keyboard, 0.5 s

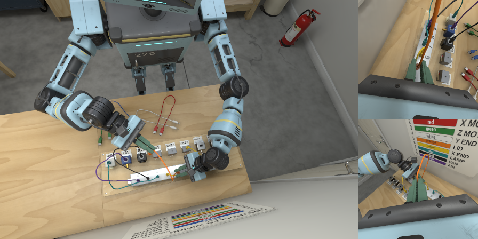R -41 666 126, 74 51 -44, -50 -1 -86, 2. L 71 875 61, -65 74 -20, -30 0 95, 12. Base. Camera 1847, 8 94 33, 100 -9 0

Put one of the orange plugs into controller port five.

R> x2 L> a6 f8 w2 j1 x12
